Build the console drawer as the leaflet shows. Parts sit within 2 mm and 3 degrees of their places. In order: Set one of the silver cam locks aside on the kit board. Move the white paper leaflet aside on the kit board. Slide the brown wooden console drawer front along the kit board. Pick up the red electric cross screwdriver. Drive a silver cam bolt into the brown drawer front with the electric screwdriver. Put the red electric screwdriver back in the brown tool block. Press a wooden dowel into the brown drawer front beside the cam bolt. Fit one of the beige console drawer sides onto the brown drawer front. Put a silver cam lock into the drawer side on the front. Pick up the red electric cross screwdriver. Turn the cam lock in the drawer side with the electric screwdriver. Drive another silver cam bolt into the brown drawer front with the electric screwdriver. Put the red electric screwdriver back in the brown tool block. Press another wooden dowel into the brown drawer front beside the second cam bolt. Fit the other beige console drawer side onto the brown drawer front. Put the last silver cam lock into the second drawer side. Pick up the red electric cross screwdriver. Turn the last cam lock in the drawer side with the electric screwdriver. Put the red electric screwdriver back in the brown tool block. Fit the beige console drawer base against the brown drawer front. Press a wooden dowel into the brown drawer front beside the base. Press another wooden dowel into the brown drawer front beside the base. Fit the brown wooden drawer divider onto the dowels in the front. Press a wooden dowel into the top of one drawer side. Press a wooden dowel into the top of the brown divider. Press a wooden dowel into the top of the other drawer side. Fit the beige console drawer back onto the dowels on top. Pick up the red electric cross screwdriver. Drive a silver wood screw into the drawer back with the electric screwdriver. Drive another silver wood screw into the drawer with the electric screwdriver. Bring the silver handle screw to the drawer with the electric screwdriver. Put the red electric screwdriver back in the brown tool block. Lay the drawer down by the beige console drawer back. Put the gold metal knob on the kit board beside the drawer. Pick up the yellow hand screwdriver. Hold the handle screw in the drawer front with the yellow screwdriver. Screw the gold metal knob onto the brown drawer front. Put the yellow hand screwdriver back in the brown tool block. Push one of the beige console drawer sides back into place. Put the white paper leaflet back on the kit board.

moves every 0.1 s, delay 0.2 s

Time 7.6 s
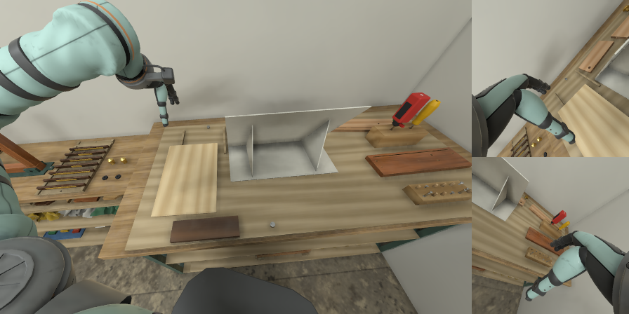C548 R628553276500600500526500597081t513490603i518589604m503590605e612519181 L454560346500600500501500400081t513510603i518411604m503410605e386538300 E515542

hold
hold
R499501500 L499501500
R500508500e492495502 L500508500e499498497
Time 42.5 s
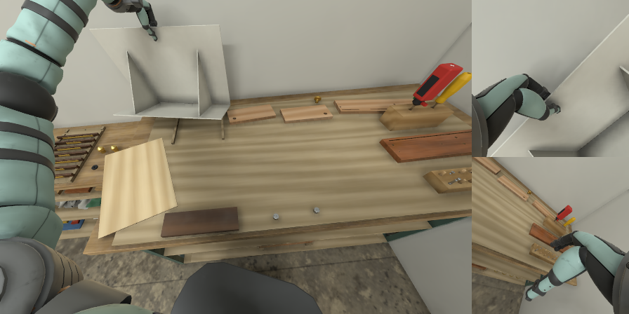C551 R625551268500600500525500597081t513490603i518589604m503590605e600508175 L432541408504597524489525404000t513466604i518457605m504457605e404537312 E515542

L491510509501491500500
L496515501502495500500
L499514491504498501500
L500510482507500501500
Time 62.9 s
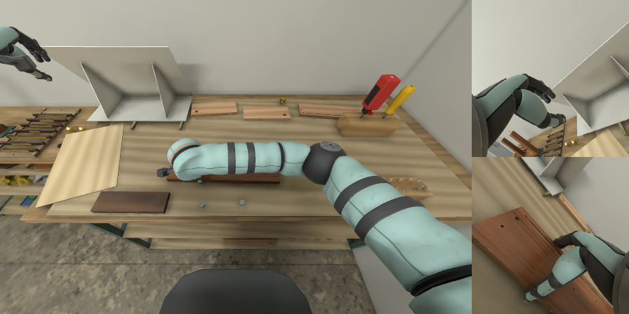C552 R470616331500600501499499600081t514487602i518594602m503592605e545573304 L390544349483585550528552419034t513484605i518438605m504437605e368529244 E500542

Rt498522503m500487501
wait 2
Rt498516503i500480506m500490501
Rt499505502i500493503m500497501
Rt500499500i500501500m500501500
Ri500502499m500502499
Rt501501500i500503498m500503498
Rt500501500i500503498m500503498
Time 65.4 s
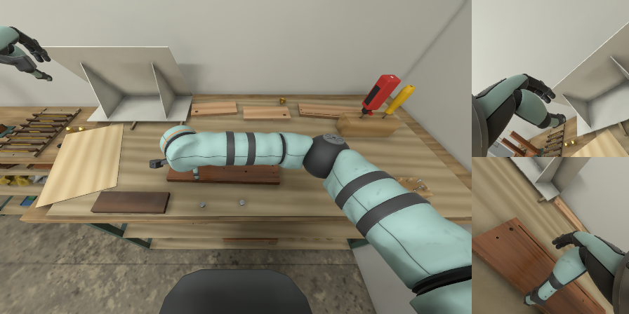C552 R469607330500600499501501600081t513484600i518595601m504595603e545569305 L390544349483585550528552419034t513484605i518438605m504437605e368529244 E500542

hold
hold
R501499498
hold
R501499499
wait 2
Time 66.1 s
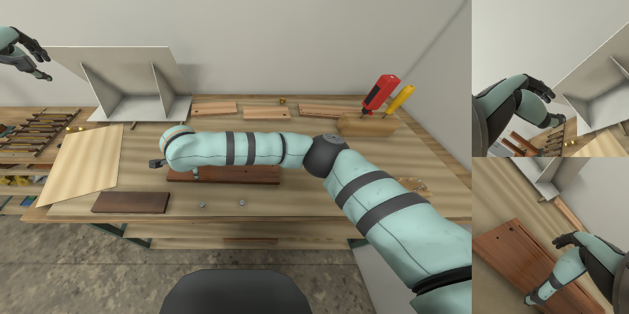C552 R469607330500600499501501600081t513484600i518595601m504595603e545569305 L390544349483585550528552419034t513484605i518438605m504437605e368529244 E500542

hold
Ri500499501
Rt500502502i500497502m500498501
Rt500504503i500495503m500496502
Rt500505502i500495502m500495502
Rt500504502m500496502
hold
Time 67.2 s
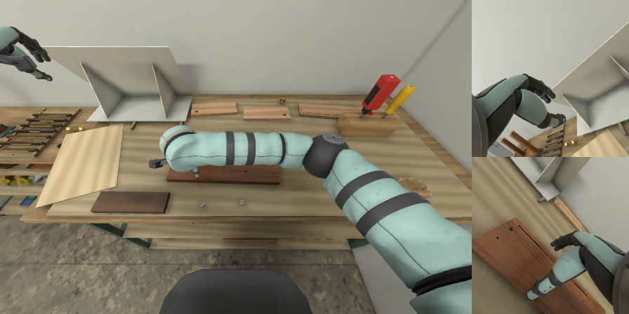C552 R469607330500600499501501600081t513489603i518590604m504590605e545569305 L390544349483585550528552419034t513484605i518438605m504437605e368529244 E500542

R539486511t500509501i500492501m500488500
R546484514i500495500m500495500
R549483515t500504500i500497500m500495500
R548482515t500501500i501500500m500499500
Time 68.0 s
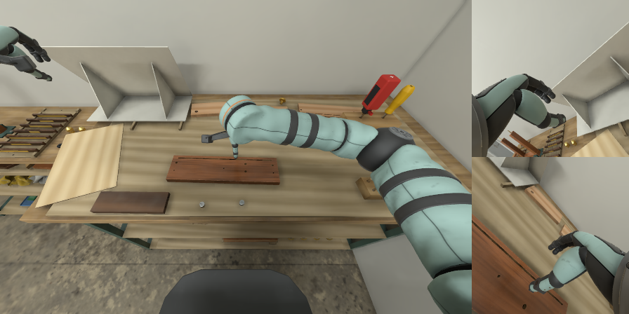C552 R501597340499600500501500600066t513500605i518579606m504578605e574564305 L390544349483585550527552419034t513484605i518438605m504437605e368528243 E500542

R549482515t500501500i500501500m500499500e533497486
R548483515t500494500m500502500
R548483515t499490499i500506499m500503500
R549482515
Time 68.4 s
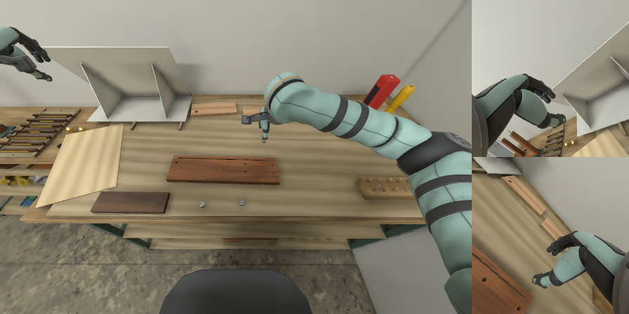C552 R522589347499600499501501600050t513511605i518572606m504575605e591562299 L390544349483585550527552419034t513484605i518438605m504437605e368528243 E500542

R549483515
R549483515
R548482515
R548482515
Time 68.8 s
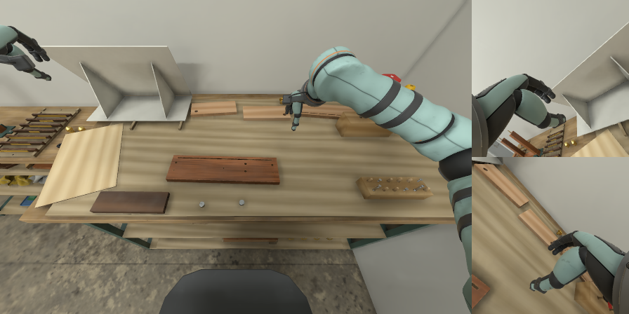C552 R543582354499600499501501600064t512501604i518578605m504577605e604558291 L390543349483585550527552419034t513484605i518438605m504437605e368528243 E500542

R549483515
R548483515e507497493
R548483515
R548483515
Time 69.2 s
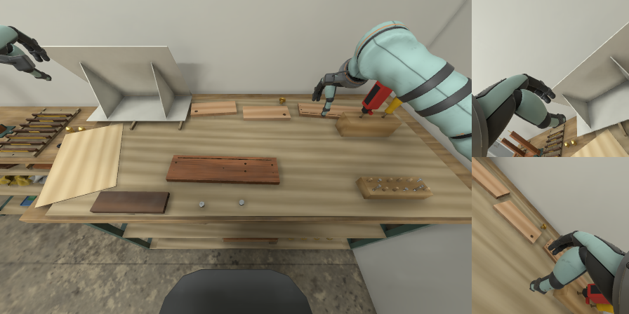C552 R564575362499600499501501600064t512501604i518578605m504577605e611555285 L390543349483585550527552419034t513484605i518438605m504437605e368528243 E500542

R548483515
R548482515
R548482515
R547483514
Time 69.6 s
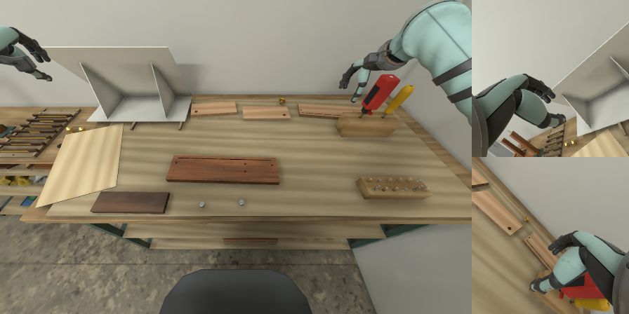C552 R585568369499600499501501600064t512501604i518578605m504577605e613553283 L390543349483585550527552419034t513484605i518438605m504437605e367528243 E500542

R545483514
R541484513
R531487510
R520491506
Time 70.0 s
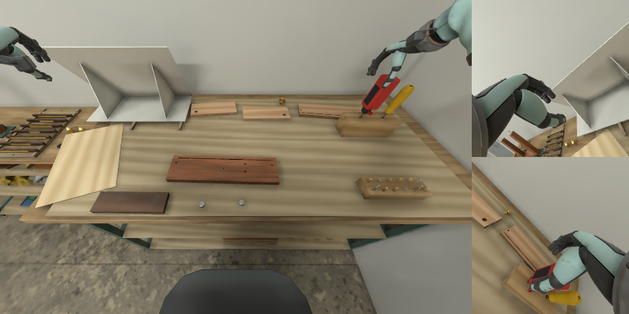C552 R606561376499600499500501600064t512501604i518578605m504577605e609548287 L390543349483585550527552419034t513484605i518438605m504437605e367528243 E500542

R510494502
hold
hold
hold
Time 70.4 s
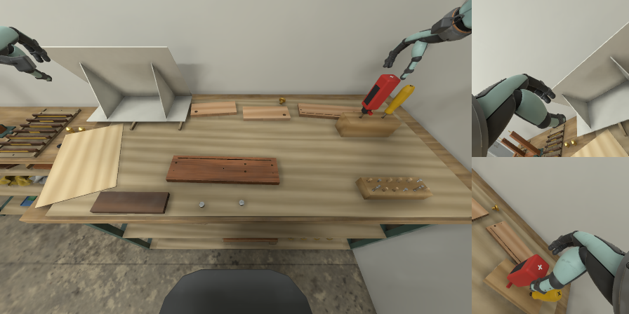C552 R617558379499600499501501600064t512501604i518578605m504577605e604542291 L390543349483585550527552419034t513484605i518438605m504437605e367528243 E500542

hold
hold
R499499499
R498499498
hold
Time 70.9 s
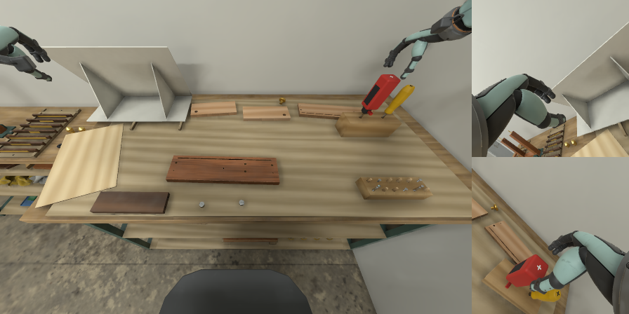C552 R617557379500600499501501600064t512501604i518578605m504577605e604542291 L390543349483585550527552419034t513484605i518438605m504437605e367528243 E500542

hold
hold
R501510497t500502500i500499500
R502521495501499501500t501509501i500494501m500497500
R502527496t500503500i500497500m500498500
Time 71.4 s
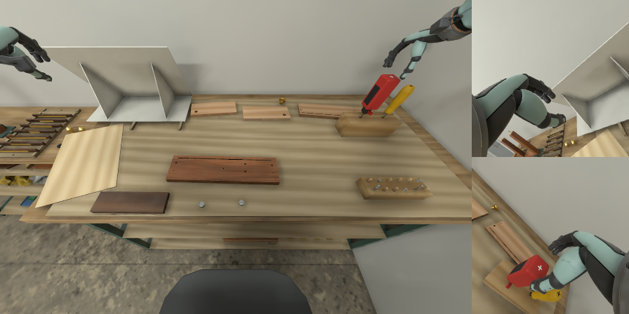C552 R616558379500600499501501600064t512501604i518578605m504577605e605542291 L390543349483585550527552419034t513484605i518438605m504437605e367528243 E500542

R501528498t500506500i500496500
R500526498t500515499i500491500m500495500
R499523498t500501500i500499500m500499500
R499516499t500496500m500498500
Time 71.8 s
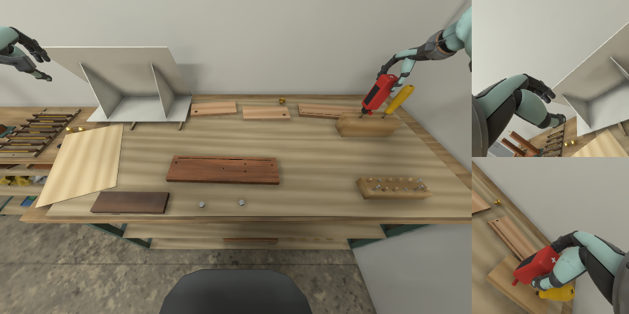C552 R617570379499600500500500600055t513507605i518573605m504575605e609552287 L390543349483585550527552419034t513484605i518438605m504437605e367528243 E500542

R500509499
R500506498
R500506498
Rt500499500
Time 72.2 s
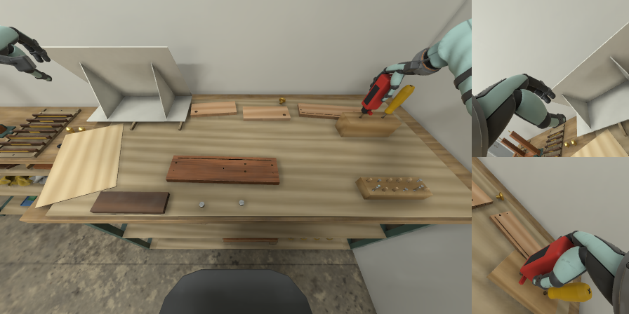C552 R617577379499600500500500600053t513507605i518572605m504573605e610555286 L390543349483585550527552419034t513484605i518438605m504437605e367528243 E500542

hold
R501504501
hold
hold
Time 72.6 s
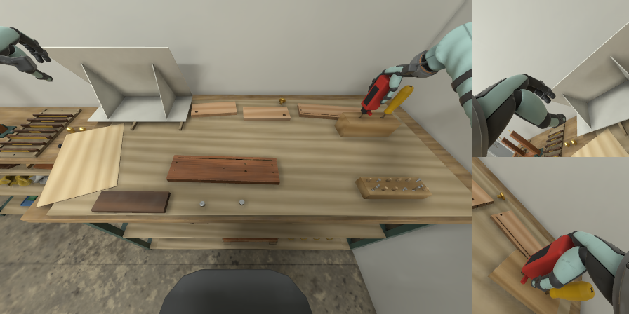C552 R617578379499600500500500600055t513505605i518573605m504573605e611555286 L390544350483585550528552419034t513484605i518438605m504437605e368529244 E500542

Rm500495500
hold
Rm500495500
Rm500495500
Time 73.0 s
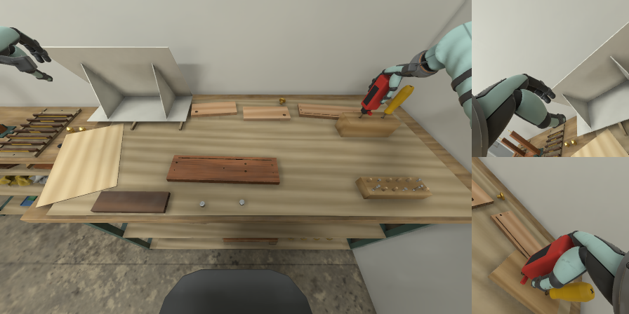C552 R617578379499600500500500600054t513505605i518573605m504571605e610555287 L390544350483585550528552419034t513484605i518438605m504437605e368529244 E500542

Rm500495500
Rm500495500
Rt500508500i500495500m500498499
hold
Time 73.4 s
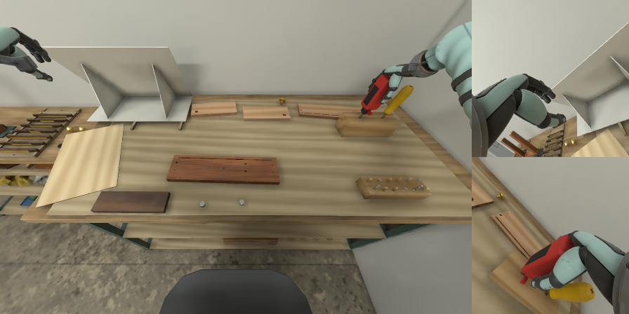C552 R617578379499600500500500600052t513505605i518573605m504566606e610555287 L390544350483585550528552419034t513484605i518438605m504437605e368529244 E500542

hold
Rt500503500m500497499
hold
hold
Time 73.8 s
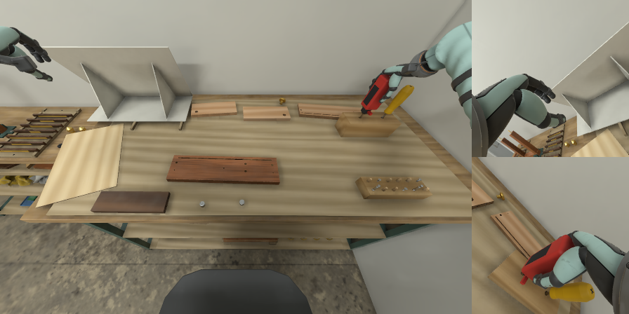C552 R617578379499600500500500600044t513511604i518569605m504566605e610555287 L390544350483585550528552419034t513484605i518438605m504437605e368529244 E500542

hold
hold
hold
hold
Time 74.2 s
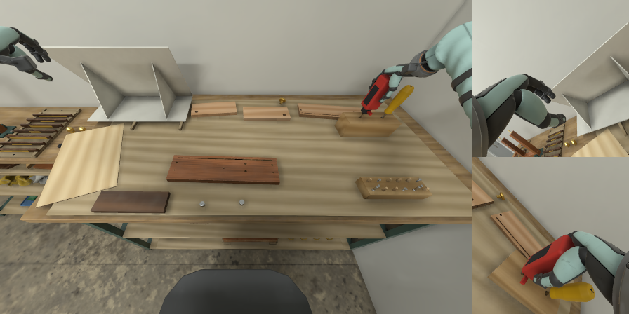C552 R617578379499600500500500600044t513511604i518569605m504566605e610555287 L390544350483585550528552419034t513484605i518438605m504437605e368529244 E500542

hold
hold
hold
hold
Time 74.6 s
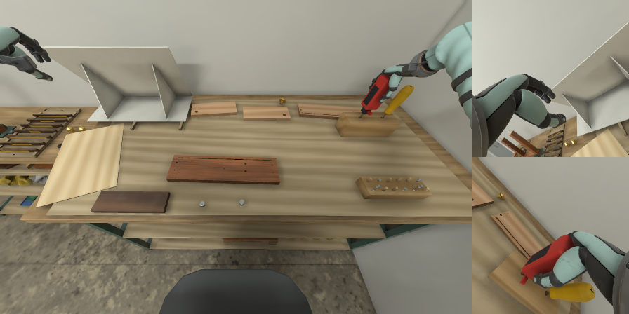C552 R617578379499600500500500600044t513511604i518569605m504566605e610555286 L390544350483585550528552419034t513484605i518438605m504437605e368529244 E500542

hold
hold
hold
hold
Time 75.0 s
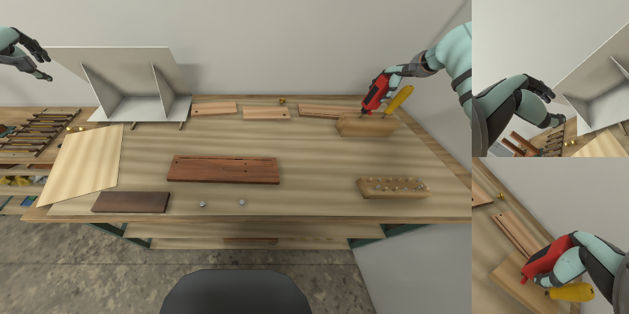C552 R617578379499600500500500600044t513511604i518568605m504566605e610555286 L390544350483585550528552419034t513484605i518438605m504437605e368529244 E500542

hold
hold
hold
hold
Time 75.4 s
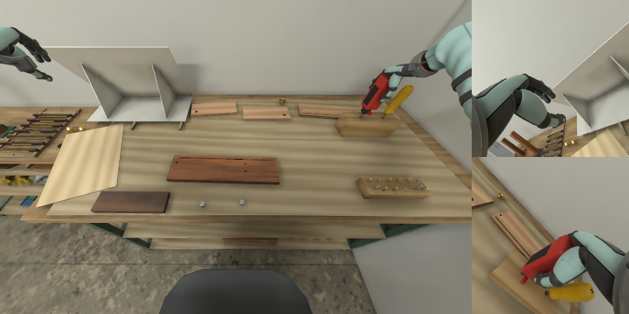C552 R617578379499600500500500600044t513511604i518568605m504566605e610555286 L390544350483585550528552419034t513484605i518438605m504437605e368529244 E500542

hold
hold
hold
hold
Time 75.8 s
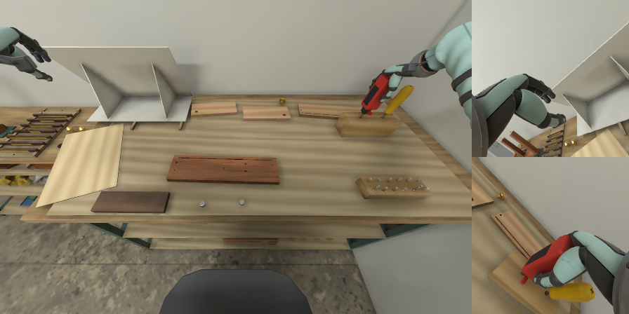C552 R617578379499600500500500600044t513511604i518568605m504566605e610555286 L390544350483585550528552419034t513484605i518438605m504437605e368529244 E500542

hold
Rt499501500
R501503499
R501501499
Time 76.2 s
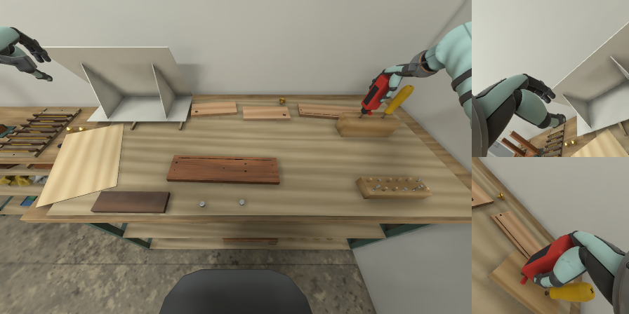C552 R617578379499600500500500600044t513511604i518568605m504566605e610555286 L390544350483585550528552419034t513484605i518438605m504437605e368529244 E500542

R501500499
R501499499
R501497499
R501494498
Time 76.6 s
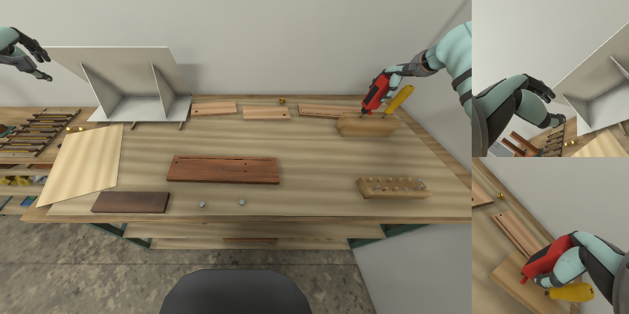C552 R617577379499600500500500600044t512510604i518568605m504566605e610555286 L390544350483585550528552419034t513484605i518438605m504437605e368529244 E500542

R500490498
R500485498t500506500i500495500m500493500
R499483498t501508500i500494500m500494500
R499481498t501509499i500494499m500494499
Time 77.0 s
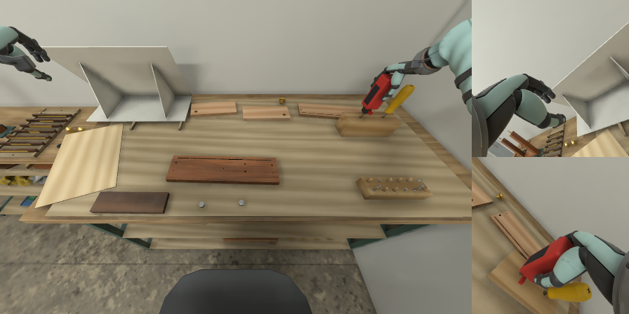C552 R617575378499600500500500600042t512511604i518568605m504565605e610553286 L390543349483585550527552419034t513484605i518438605m504437605e367528243 E500542

R500484499t501511498i500494499m500492498
R499490499t500512498i500493499m500491498
R499495498t500513498
Rt500515498i500493499
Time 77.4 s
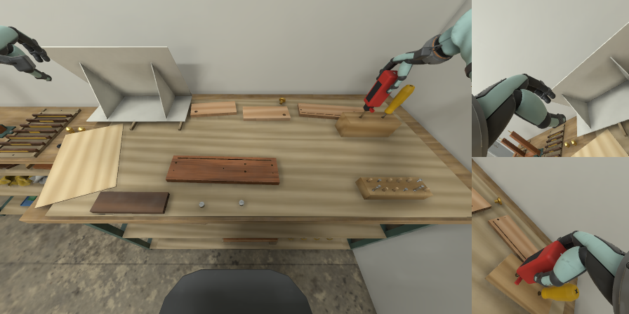C552 R617569379499600500500500600038t513513605i518564605m504563606e609550287 L390543349483585550527552419034t513484605i518438605m504437605e367528243 E500542

Rt500516497i500492499
R500500498t500517497m500491498
R500504498t500518496i499491498m500491497
R499506498t501519496i499490498m500490497
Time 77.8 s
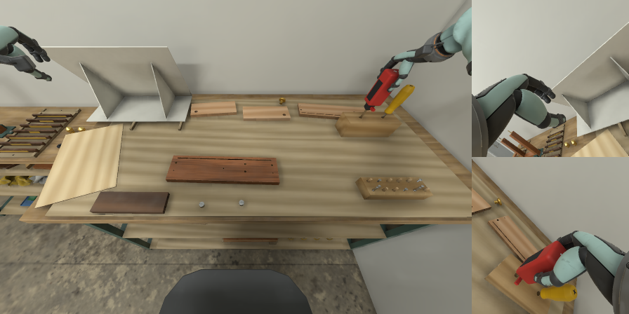C552 R617569379499600500500500600037t513513605i518563605m504562606e609550287 L390543349483585550527552419034t513484605i518438605m504437605e367528243 E500542

R499506498t501520496
R500505498t500510499i500495500m500495499
Rt499500500i501500500m501500500
Rt500499500i501501500m500501500
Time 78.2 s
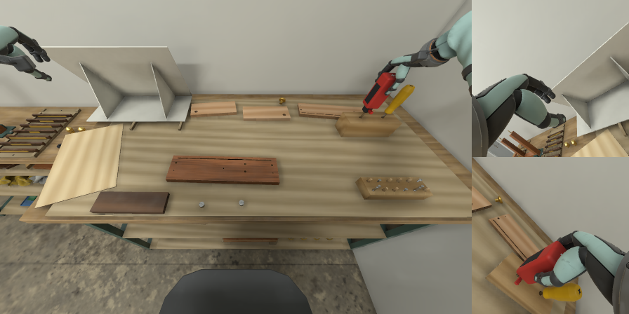C552 R617572379499600500500500600037t513513605i517563605m503562606e609552286 L390543349483585550527552419034t513484605i518438605m504437605e367528243 E500542

Rt500499500i500502500m500502500
Rt500498500i500502500m500502500
R499499499t500498500i500503500m500503500
Rt500495500i500505500m500507500
Rt500497500m500506499
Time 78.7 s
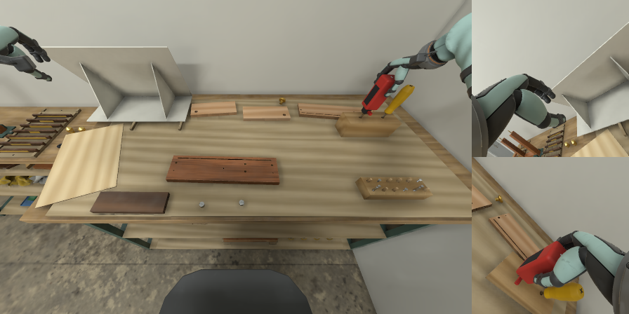C552 R617573379499600500500500600042t512511605i518565605m503565606e609552287 L390543349483585550527552419034t513484605i518438605m504437605e367528243 E500542

Rt500499500m500504499
Rm500501499
R500501498
R500506498
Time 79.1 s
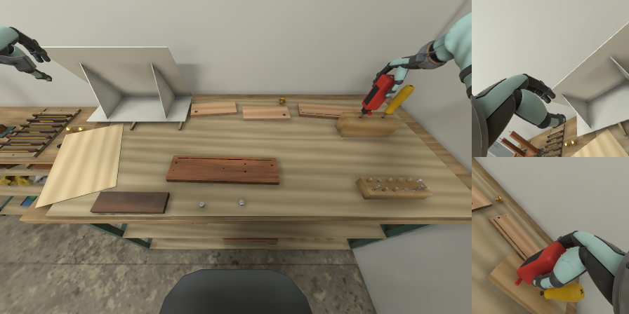C552 R617573379499600500500500600050t512508605i518570605m503571605e609553287 L390543349483585550527552419034t513484605i518438605m504437605e367528243 E500542

R500509498
R500508499
R500505499
R500503498
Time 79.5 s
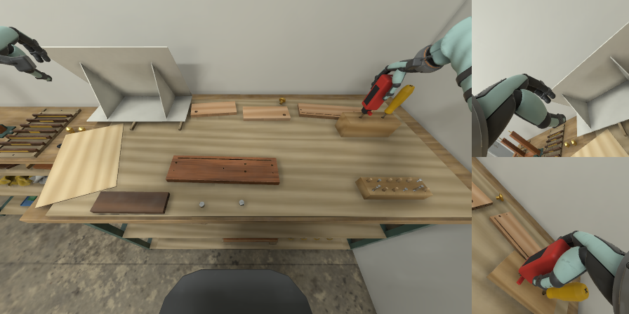C552 R617576379499600500500500600050t512508605i518570605m503571605e610554286 L390543349483585550527552419034t513484605i518438605m504437605e367528243 E500542

R500502499
R500501499
Rt501500500
hold
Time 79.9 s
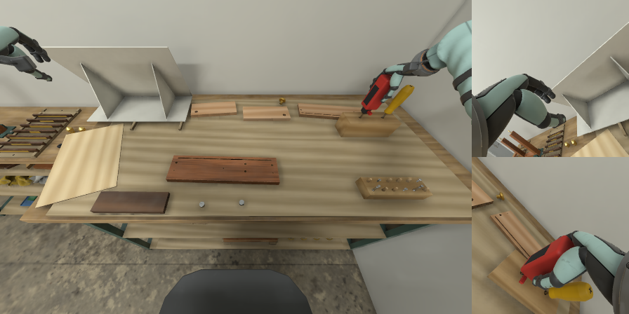C552 R617577379499600500500500600050t512508605i518570605m503571605e610555286 L390543349483585550528552419034t513484605i518438605m504437605e368529244 E500542

Ri500501500
Rm500497500
Rm500495500
hold
